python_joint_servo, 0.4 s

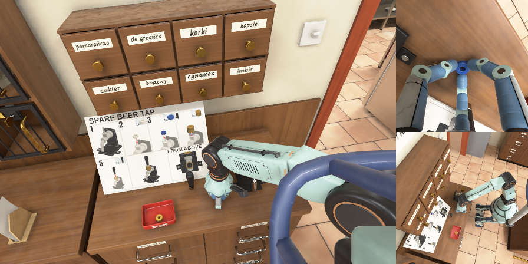R joints -23 13 94 -6 62 -69, 443 182 15, 0 0 -100, -8 100 0, 20, tips 0 -17 147, 16 9 147, -16 9 147. Torso joints 109. Base. Camera 66 345 746, 69 -20 -69, -33 -94 -6
arm.servo_j([-0.408, 0.224, 1.648, -0.102, 1.074, -1.199])
arm.gripper.move(0.020)
arm.move_thumb(0.000, -0.017, 0.147)
arm.move_index(0.016, 0.009, 0.147)
arm.move_middle(-0.016, 0.009, 0.147)
torso.move(0.109)
base.move(0.000, 0.000, 0.000)

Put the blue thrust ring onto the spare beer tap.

arm.servo_j([-0.409, 0.222, 1.644, -0.098, 1.080, -1.202])
arm.gripper.move(0.004)
arm.move_thumb(0.000, -0.014, 0.145)
arm.move_index(0.012, 0.007, 0.145)
arm.move_middle(-0.012, 0.007, 0.145)
